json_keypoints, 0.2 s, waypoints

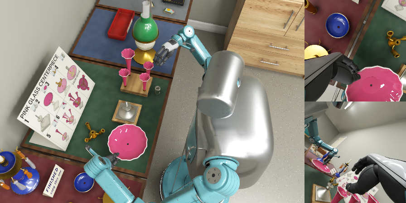R 319 -368 225, 48 60 -64, 41 50 77, 40, tips 15 19 124, 24 74 125, 6 74 125. L 468 81 87, -43 -79 -44, -22 -39 90, 0, tips 15 -44 123, 23 -58 125, 6 -58 124. Base. Camera 308 537 1308, 2 -53 -85, -100 -9 4
{"right": {"points": [261.8, -440.5, 302.5, 306.8, -383.4, 202.3, 331.1, -353.5, 248.4], "thumb": [15.4, 19.2, 124.1], "index": [23.8, 74.3, 125.1], "middle": [6.3, 74.3, 125.0]}, "left": {"points": [520.3, 175.0, 139.8, 466.2, 76.9, 95.6, 470.5, 84.7, 77.7], "thumb": [15.4, -44.5, 123.1], "index": [23.4, -58.1, 124.9], "middle": [5.9, -58.5, 124.5]}, "base": [0.0, 0.0, 0.000]}

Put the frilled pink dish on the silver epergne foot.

{"right": {"points": [261.7, -440.7, 302.4, 306.7, -383.7, 202.1, 331.2, -353.6, 248.4], "thumb": [15.4, 18.8, 124.2], "middle": [6.3, 74.7, 125.1]}, "left": {"points": [525.3, 141.5, 157.5, 470.5, 43.2, 114.5, 474.7, 50.8, 96.5], "thumb": [18.3, -66.3, 112.6], "index": [21.3, -46.3, 120.2], "middle": [5.4, -47.7, 119.8]}}
